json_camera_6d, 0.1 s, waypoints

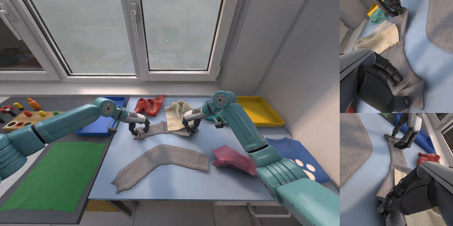R 99 80 603, 0 73 68, -94 -23 25, 0, tips 17 39 125, 23 52 126, 5 52 125. L -147 95 623, 0 73 68, -88 32 -34, 31, tips 16 -22 124, 21 -68 125, 4 -68 125. Base. Head 0 43. Camera 1219, 0 -73 -68
{"right": {"position": [0.099, 0.080, 0.603], "rotation": [-0.342, 0.638, -0.690, -0.940, -0.231, 0.252], "gripper": 0.000, "thumb": [0.017, 0.039, 0.125], "index": [0.023, 0.052, 0.126], "middle": [0.005, 0.052, 0.125]}, "left": {"position": [-0.147, 0.095, 0.623], "rotation": [0.468, 0.603, -0.646, -0.884, 0.320, -0.341], "gripper": 0.031, "thumb": [0.016, -0.022, 0.124], "index": [0.021, -0.068, 0.125], "middle": [0.004, -0.068, 0.125]}, "base": [0.000, 0.000, 0.000], "head": [0.001, 0.749]}

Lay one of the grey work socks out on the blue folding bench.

{"right": {"position": [0.099, 0.081, 0.603], "rotation": [-0.348, 0.638, -0.687, -0.938, -0.235, 0.257], "gripper": 0.000, "thumb": [0.019, 0.072, 0.109], "index": [0.018, 0.029, 0.115], "middle": [0.005, 0.042, 0.120]}, "left": {"position": [-0.143, 0.095, 0.625], "rotation": [0.468, 0.603, -0.646, -0.884, 0.319, -0.342], "gripper": 0.022, "thumb": [0.015, -0.025, 0.124], "index": [0.021, -0.063, 0.125], "middle": [0.004, -0.063, 0.125]}, "base": [0.000, 0.000, 0.000], "head": [-0.009, 0.750]}
